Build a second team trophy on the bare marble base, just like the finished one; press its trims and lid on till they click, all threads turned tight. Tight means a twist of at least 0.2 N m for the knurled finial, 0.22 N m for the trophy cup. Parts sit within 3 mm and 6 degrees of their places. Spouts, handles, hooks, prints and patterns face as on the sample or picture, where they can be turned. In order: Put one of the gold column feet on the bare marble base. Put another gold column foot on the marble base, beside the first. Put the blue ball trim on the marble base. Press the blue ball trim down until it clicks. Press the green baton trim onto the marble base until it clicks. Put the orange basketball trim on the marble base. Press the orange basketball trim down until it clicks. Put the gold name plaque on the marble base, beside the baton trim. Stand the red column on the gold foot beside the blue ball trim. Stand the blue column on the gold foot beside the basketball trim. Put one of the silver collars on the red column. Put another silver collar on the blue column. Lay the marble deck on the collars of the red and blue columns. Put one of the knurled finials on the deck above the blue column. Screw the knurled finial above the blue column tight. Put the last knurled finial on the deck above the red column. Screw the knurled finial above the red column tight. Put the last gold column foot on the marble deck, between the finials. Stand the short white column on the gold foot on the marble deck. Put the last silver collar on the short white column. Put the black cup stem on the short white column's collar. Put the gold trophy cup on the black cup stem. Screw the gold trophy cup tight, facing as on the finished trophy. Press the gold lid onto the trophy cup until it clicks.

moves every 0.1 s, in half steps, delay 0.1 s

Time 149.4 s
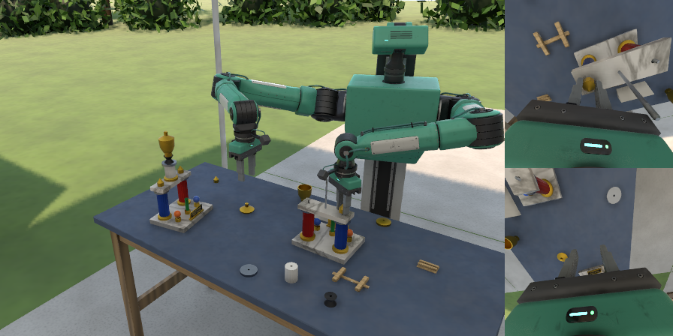C525 R488654565500600501440501420044e469601656 L565676548501600499461501592023e655605535

hold
L502498502
hold
hold
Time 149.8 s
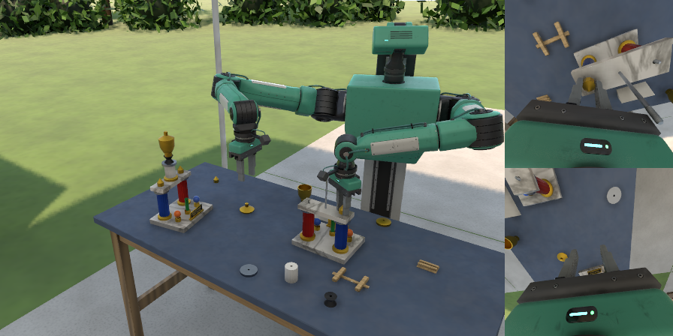C525 R488654565500600501440501420044e469601656 L565677548501600499461501592023e655605535

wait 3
L502498502500530500504
L502498502500562500500
L502498502500586502500e500512498
L502498502500598502500
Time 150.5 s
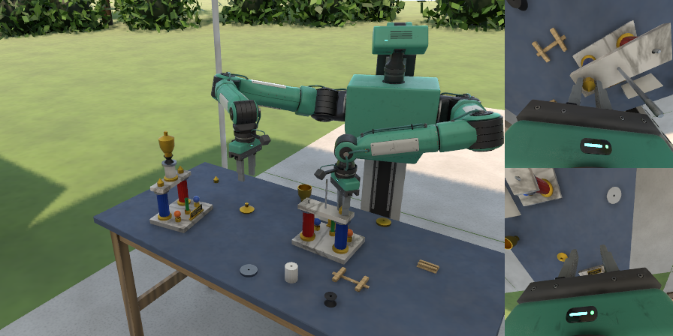C525 R488654565500600501440501420044e469601656 L565677548501600499490501600024e655607535

L503498504500604500500
L503498504502608500500e498516498
L503498504502608500500
L503498504502606500500
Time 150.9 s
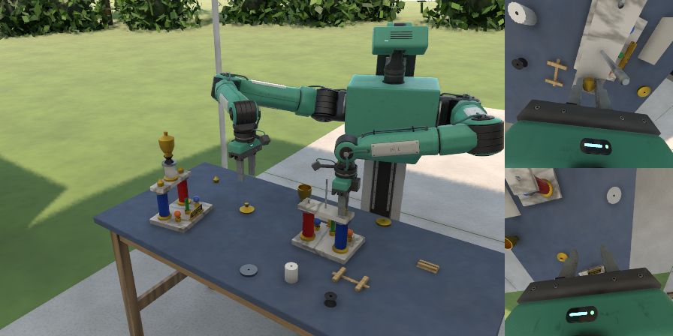C525 R488654565500600501440501420044e469601656 L565677548501600499571500571024e656610534

L503498504502606500500e498514498
L503498504502602500500
L503498504502582500500
L503498504502552500510
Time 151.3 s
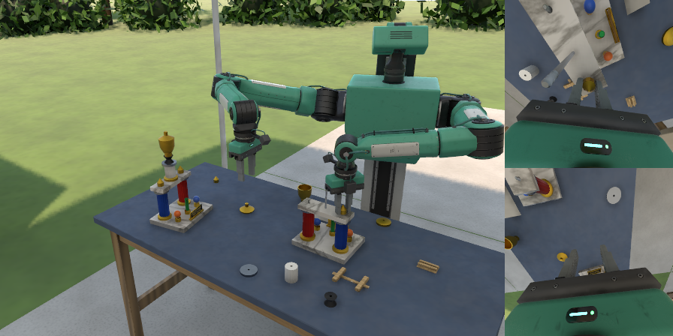C525 R488654565500600501440501420044e469601656 L565677548501600499599499513024e656613534

L503498504500500500507
L503498504500452500500e496492503
L503498504500416500500
L503498504500398500500
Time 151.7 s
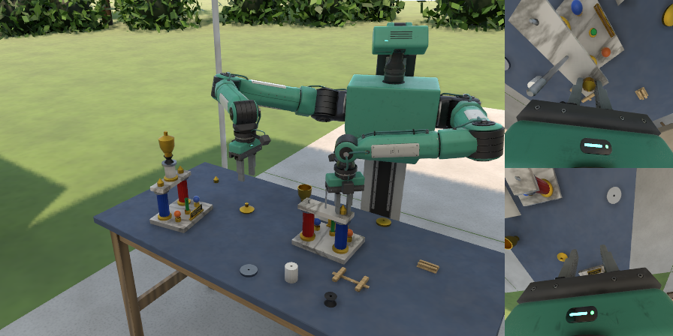C525 R488654565500600501440501420044e469601656 L565677548501600499597499523024e656612534

L503498504500394500500e496494501
L503498504500392500500e494486503
L502498502500392500500
L502498500500394500500e496492503
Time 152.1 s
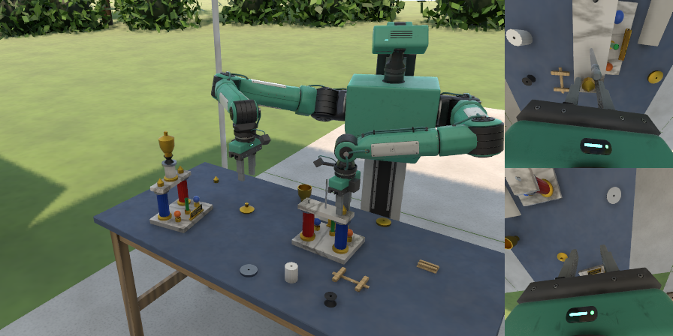C525 R488654565500600501440501420044e469601656 L565677549501600500543500590031e656609535

L502496500500394500500
L502498502500396500500e494488503
L502498502498418500500
L502498502498448500488
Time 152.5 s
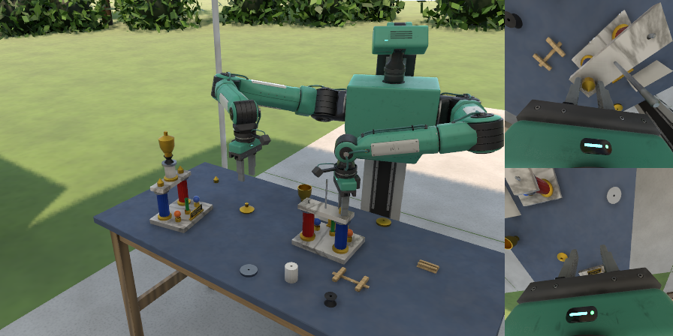C525 R488654565500600501440501420044e469600656 L565677549501600500479501598031e655606535

L502498502500500500500
L502498502502550500500e500506500
L502498502502584500500
L502498502500600500494
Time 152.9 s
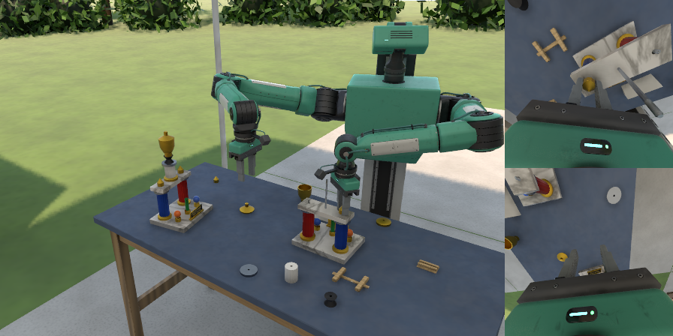C525 R488654565500600501440501420044e469601656 L565677548501600499490501599024e655607535

L503498504502606502500e501520496
L503498504502608502500
L503498504502608500500e498516498
L503498504502606500500
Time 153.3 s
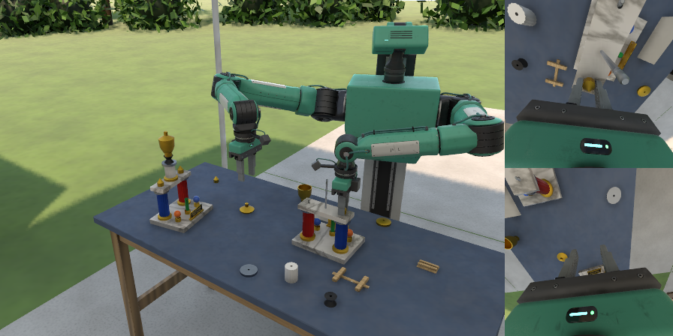C525 R488654565500600501440501420044e469601656 L565677548501600500570500571023e656611534

L503498504502606500500e498514498
L503498504502602500500
L503498504502582500500
L503498504500554500510
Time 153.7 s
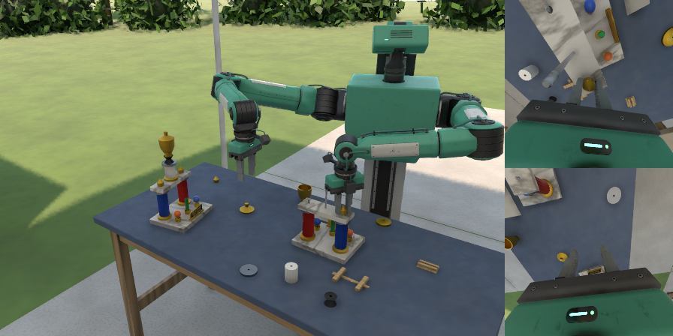C525 R488654565500600501440501420044e469600656 L565677548501600500599499513023e656613534

L503498504500500500507e496496503
L503498504502450500500e496492503
L502498502500418500500
L502498500500400500500
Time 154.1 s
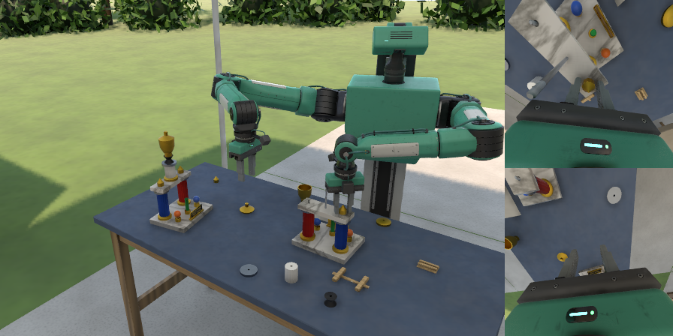C525 R488654565500600501440501420044e469601656 L565677549501600500597499523030e656612534

L504498501500394500500e496488503
L502498502500394500500
L502498502498394500500
L502498500498394500500e496488503
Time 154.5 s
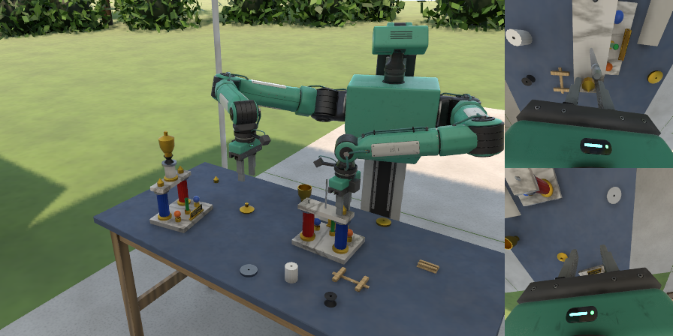C525 R488654565500600501440501420044e469601656 L565677549501600500553500585030e656610534

L502498500500392500500
L502498502500398500500e494490503
L502498502500418500500
L502496502500448500488
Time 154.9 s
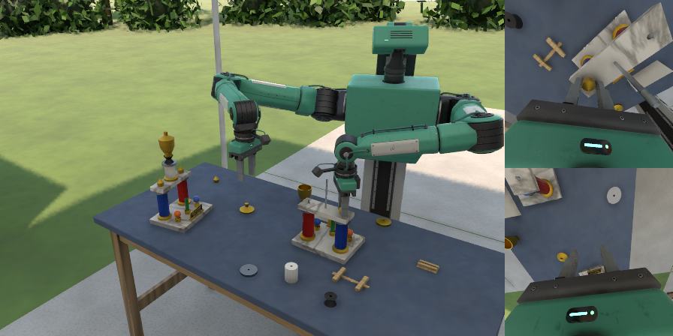C525 R488654565500600501440501420044e469601656 L565677549501600499473501596030e655607535

L502498502500500500500
L503498504500548500500e498506500
L503498504500582500500
L503498504500602500494e500514498
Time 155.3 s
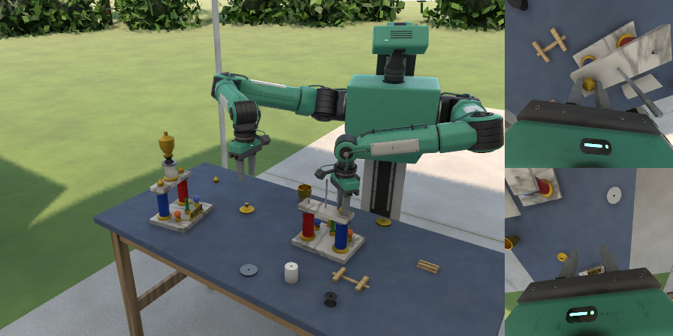C525 R488654565500600501440501420044e469601656 L565677548501600499489501599024e655608535

L503498504502608500500
L503498504502608500500e500514498
L503498504502608500500
L503498504502608500500
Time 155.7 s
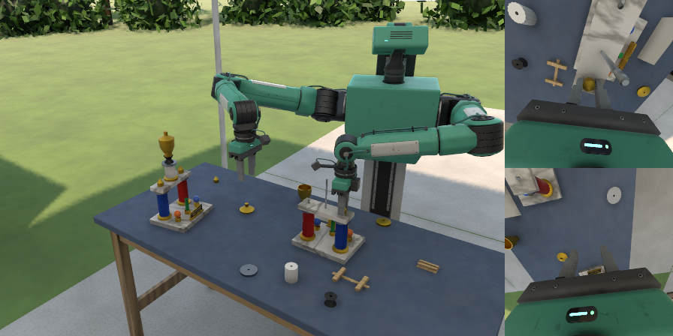C525 R488654565500600501440501420044e469601656 L565677548501600499570500572024e656610534

L503498504502608500500e500516498
L503498504502604500500
L503498504502582500500
L503498504502554500510
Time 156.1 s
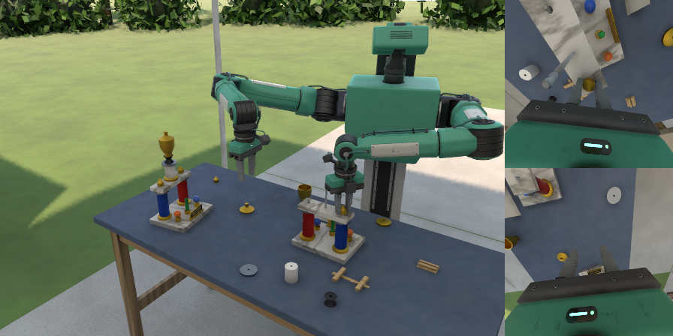C525 R488654565500600501440501420044e469601656 L565677548501600499599499513024e656613534

L503498504502500500507e496500501
L503498504500450500500e496490503
L502498500500418500500
L502498500500400500500
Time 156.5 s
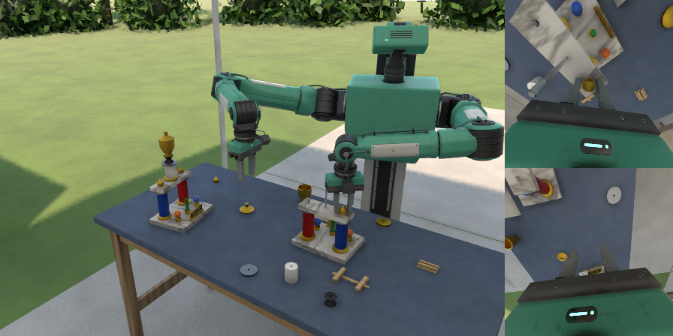C525 R488654565500600501440501420044e469601656 L565677549501600499597499523031e656612534

L502498500500394500500e496488503
L504498501500394500500
L502496502500394500500
L502498502500394500500e494488503
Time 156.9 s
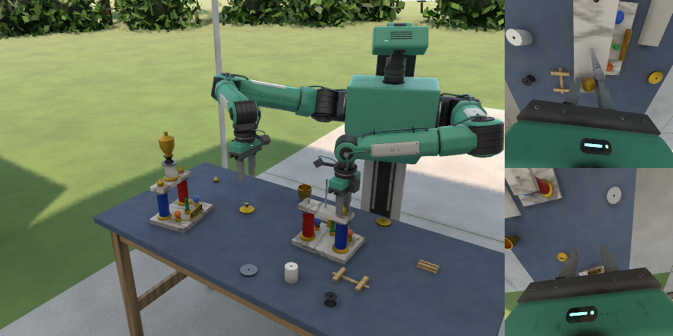C525 R488654565500600501440501420044e469601656 L565677549501600500544500590031e656610534

L502500502498394500500
L502498502498396500500
L502498502500418500500
L502498502500442500500e494492503
